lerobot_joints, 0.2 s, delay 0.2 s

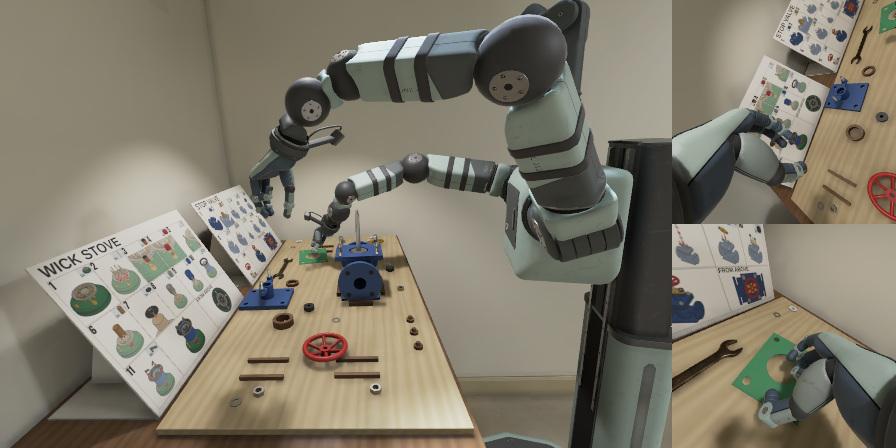R joints 104 8 52 53 62 12 35, 713 -195 54, 43 19 -88, 40 -92 0, 29, tips 13 11 91, 13 68 91, 5 37 62, -8 34 56. L joints 158 34 30 86 44 -33 -49, 559 289 299, 0 0 -100, -98 20 0, 30, tips 12 -18 104, 20 -60 105, 5 -61 106, -8 -34 55. Torso joints 672. Base. Camera 260 821 417, 32 -91 -24, -95 -32 -6
{"right_j1.pos": 104.3, "right_j2.pos": 7.5, "right_j3.pos": 51.8, "right_j4.pos": 53.4, "right_j5.pos": 62.0, "right_j6.pos": 12.2, "right_j7.pos": 34.5, "right_grip.pos": 36, "right_thumb_x.pos": 13.0, "right_thumb_y.pos": 10.6, "right_thumb_z.pos": 90.6, "right_index_x.pos": 13.2, "right_index_y.pos": 68.3, "right_index_z.pos": 91.3, "right_middle_x.pos": 5.1, "right_middle_y.pos": 36.6, "right_middle_z.pos": 62.5, "right_ring_x.pos": -8.5, "right_ring_y.pos": 33.7, "right_ring_z.pos": 55.9, "left_j1.pos": 158.0, "left_j2.pos": 34.3, "left_j3.pos": 29.8, "left_j4.pos": 85.6, "left_j5.pos": 44.4, "left_j6.pos": -33.2, "left_j7.pos": -48.7, "left_grip.pos": 38, "left_thumb_x.pos": 12.3, "left_thumb_y.pos": -17.6, "left_thumb_z.pos": 104.3, "left_index_x.pos": 19.8, "left_index_y.pos": -60.5, "left_index_z.pos": 105.5, "left_middle_x.pos": 4.8, "left_middle_y.pos": -60.7, "left_middle_z.pos": 105.6, "left_ring_x.pos": -8.3, "left_ring_y.pos": -33.6, "left_ring_z.pos": 55.2, "t1.pos": 672.5, "forward.pos": 0.0, "left.pos": 0.0, "turn_left.pos": 0.0}

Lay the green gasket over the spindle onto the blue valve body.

{"right_j1.pos": 102.1, "right_j2.pos": 6.4, "right_j3.pos": 50.4, "right_j4.pos": 54.3, "right_j5.pos": 61.6, "right_j6.pos": 15.4, "right_j7.pos": 36.6, "right_grip.pos": 37, "right_thumb_x.pos": 12.9, "right_thumb_y.pos": 10.5, "right_thumb_z.pos": 90.4, "right_index_x.pos": 13.0, "right_index_y.pos": 68.0, "right_index_z.pos": 90.5, "right_middle_x.pos": 5.1, "right_middle_y.pos": 36.6, "right_middle_z.pos": 63.2, "right_ring_x.pos": -8.5, "right_ring_y.pos": 33.9, "right_ring_z.pos": 56.2, "left_j1.pos": 158.0, "left_j2.pos": 34.4, "left_j3.pos": 29.8, "left_j4.pos": 85.5, "left_j5.pos": 44.4, "left_j6.pos": -33.2, "left_j7.pos": -48.7, "left_grip.pos": 38, "left_thumb_x.pos": 12.6, "left_thumb_y.pos": -16.8, "left_thumb_z.pos": 104.5, "left_index_x.pos": 19.8, "left_index_y.pos": -60.5, "left_index_z.pos": 105.4, "left_middle_x.pos": 4.9, "left_middle_y.pos": -60.6, "left_middle_z.pos": 105.6, "left_ring_x.pos": -8.4, "left_ring_y.pos": -33.5, "left_ring_z.pos": 54.6, "t1.pos": 672.5, "forward.pos": -0.1, "left.pos": 0.0, "turn_left.pos": 0.0}
